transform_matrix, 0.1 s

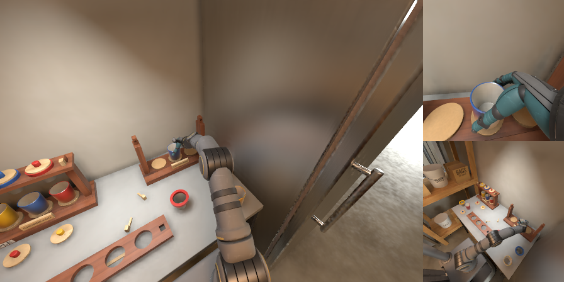R 711 -90 102, 31 55 -77, 87 -50 -1, 81, tips 13 -9 104, 20 88 105, 6 88 105. Base. Camera 12 112 711, 66 -42 -62, -54 -84 0
matrix: 0.392 0.866 0.311 0.711 0.668 -0.500 0.551 -0.090 0.632 -0.008 -0.775 0.102; gripper: 0.081; thumb: 0.013 -0.009 0.104; index: 0.020 0.088 0.105; middle: 0.006 0.088 0.105
base: 0.000 0.000 0.000

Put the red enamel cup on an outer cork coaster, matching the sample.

matrix: 0.392 0.866 0.311 0.711 0.668 -0.500 0.551 -0.089 0.632 -0.008 -0.775 0.106; middle: 0.005 0.088 0.105
